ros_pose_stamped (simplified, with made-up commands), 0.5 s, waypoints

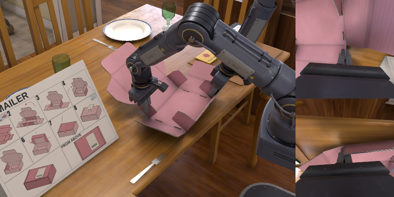R 411 -31 33, 35 3 -94, -4 100 1, 2. L 555 217 51, -1 -18 -98, 8 98 -18, 2. Base. Camera -94 1161 941, 45 -66 -59, -82 -57 0
right_pose: {position: {x: 0.4111, y: -0.0309, z: 0.0334}, orientation: {x: -0.019, y: 0.984, z: 0.010, w: 0.176}}
right_gripper: {position: 0.0023}
left_pose: {position: {x: 0.5551, y: 0.2171, z: 0.0515}, orientation: {x: -0.041, y: -0.995, z: 0.092, w: 0.002}}
left_gripper: {position: 0.0022}
base: {forward: 0.0000, left: 0.0000, turn_left: 0.000}

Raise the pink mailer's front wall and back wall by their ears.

right_pose: {position: {x: 0.4287, y: -0.0290, z: 0.0304}, orientation: {x: -0.034, y: 0.998, z: -0.003, w: -0.052}}
right_gripper: {position: 0.0003}
left_pose: {position: {x: 0.5272, y: 0.2123, z: 0.0445}, orientation: {x: -0.065, y: -0.961, z: 0.058, w: -0.263}}
left_gripper: {position: 0.0002}
base: {forward: -0.0004, left: -0.0002, turn_left: 0.000}
